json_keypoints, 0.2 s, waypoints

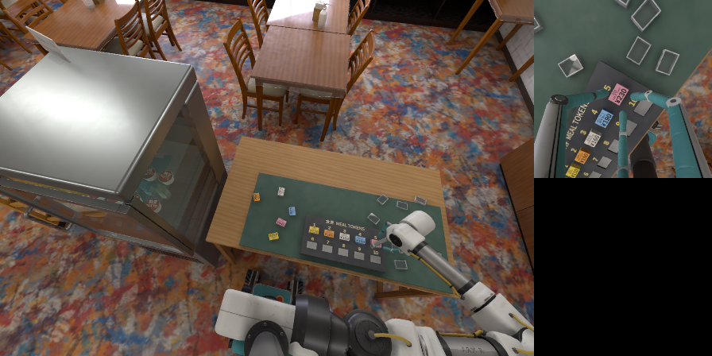R 392 -425 82, 1 1 -100, -100 0 -1, 44, tips 0 -38 200, 20 11 199, -21 12 200. Base. Camera 46 4 1128, 47 11 -88, 23 -97 -1
{"arm": {"points": [391.1, -426.2, 201.8, 424.4, -425.1, 82.2, 360.1, -425.3, 81.6], "thumb": [0.0, -38.4, 199.5], "index": [20.4, 11.4, 199.4], "middle": [-20.6, 11.9, 199.7]}, "base": [0.0, 0.0, 0.000]}

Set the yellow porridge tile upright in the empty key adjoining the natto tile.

{"arm": {"points": [391.4, -426.7, 210.1, 424.6, -425.6, 90.3, 359.8, -425.8, 89.9], "thumb": [0.0, -38.4, 199.3], "index": [20.5, 11.6, 199.3], "middle": [-20.9, 12.2, 199.7]}, "base": [0.0, 0.1, 0.000]}
